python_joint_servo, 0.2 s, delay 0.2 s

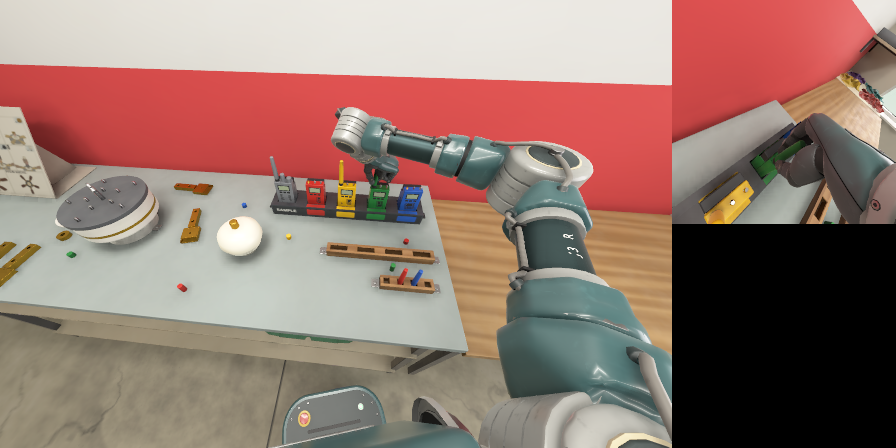R joints 89 37 -91 88 54 -105 129, 629 -213 953, 16 3 -99, 19 -98 1, 0, tips 12 36 123, 16 57 125, 7 45 63, -10 43 56, -22 41 51. Torso joints 661. Base. Head -9 50. Camera 130 -16 1378, 63 -10 -77, -16 -99 0
arm.servo_j([1.552, 0.643, -1.594, 1.538, 0.950, -1.838, 2.255])
arm.gripper.move(0.000)
arm.move_thumb(0.012, 0.036, 0.123)
arm.move_index(0.016, 0.057, 0.125)
arm.move_middle(0.007, 0.045, 0.063)
arm.move_ring(-0.010, 0.043, 0.056)
arm.move_little(-0.022, 0.041, 0.051)
torso.move(0.661)
base.move(0.000, 0.000, 0.000)
head.move(-0.161, 0.874)

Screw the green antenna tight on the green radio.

arm.servo_j([1.561, 0.525, -1.613, 1.343, 1.074, -1.982, 2.531])
arm.move_thumb(0.021, 0.062, 0.112)
arm.move_index(0.021, 0.032, 0.113)
arm.move_middle(0.007, 0.044, 0.063)
arm.move_ring(-0.011, 0.042, 0.057)
torso.move(0.663)
